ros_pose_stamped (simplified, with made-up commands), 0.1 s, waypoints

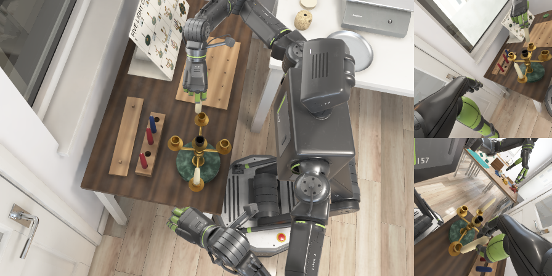R 357 -130 314, 1 0 -100, -3 100 0, 10, tips 15 34 124, 24 59 126, 6 58 124, -10 43 56, -22 42 51. L 361 324 399, 0 0 -100, -76 64 0, 96, tips 15 12 123, 21 -106 124, 4 -106 125, -13 -107 122, -28 -104 102. Base. Camera 382 533 1448, -4 -41 -91, -100 -1 5
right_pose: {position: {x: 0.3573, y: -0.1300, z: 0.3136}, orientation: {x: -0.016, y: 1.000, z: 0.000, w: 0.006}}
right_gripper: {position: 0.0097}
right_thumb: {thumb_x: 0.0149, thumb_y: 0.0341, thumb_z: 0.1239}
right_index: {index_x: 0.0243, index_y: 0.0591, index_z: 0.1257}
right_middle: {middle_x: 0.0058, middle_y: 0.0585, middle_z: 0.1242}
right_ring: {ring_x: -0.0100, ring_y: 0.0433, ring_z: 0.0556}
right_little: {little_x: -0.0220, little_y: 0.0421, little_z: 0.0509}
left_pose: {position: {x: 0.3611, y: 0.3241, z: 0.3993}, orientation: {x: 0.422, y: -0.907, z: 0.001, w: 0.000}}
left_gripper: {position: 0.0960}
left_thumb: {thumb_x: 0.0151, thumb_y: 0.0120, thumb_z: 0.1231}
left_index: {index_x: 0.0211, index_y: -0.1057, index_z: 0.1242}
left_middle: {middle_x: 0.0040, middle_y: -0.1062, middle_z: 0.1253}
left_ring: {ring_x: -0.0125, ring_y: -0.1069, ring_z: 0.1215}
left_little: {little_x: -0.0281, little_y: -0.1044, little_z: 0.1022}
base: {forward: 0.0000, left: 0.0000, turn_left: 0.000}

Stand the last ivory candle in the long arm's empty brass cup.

right_pose: {position: {x: 0.3430, y: -0.1264, z: 0.3088}, orientation: {x: -0.042, y: 0.999, z: 0.000, w: 0.005}}
right_gripper: {position: 0.0000}
right_thumb: {thumb_x: 0.0167, thumb_y: 0.0463, thumb_z: 0.1199}
right_index: {index_x: 0.0228, index_y: 0.0518, index_z: 0.1234}
right_middle: {middle_x: 0.0057, middle_y: 0.0540, middle_z: 0.1223}
right_ring: {ring_x: -0.0104, ring_y: 0.0429, ring_z: 0.0558}
right_little: {little_x: -0.0213, little_y: 0.0412, little_z: 0.0515}
left_pose: {position: {x: 0.3615, y: 0.3243, z: 0.3992}, orientation: {x: 0.426, y: -0.905, z: -0.002, w: -0.004}}
base: {forward: -0.0004, left: -0.0002, turn_left: 0.000}
